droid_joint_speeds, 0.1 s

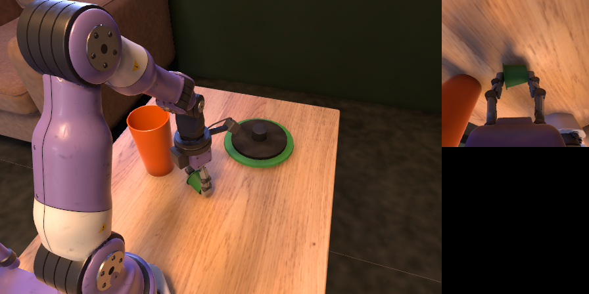R joints 4 19 123 0 38 30, 269 -19 26, 0 0 -100, -55 -83 0, 42. Camera -89 -204 529, 67 24 -71, 32 -95 -3

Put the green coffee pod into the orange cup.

[0.00, 0.00, 0.00, 0.00, 0.00, 0.00, 0.58]
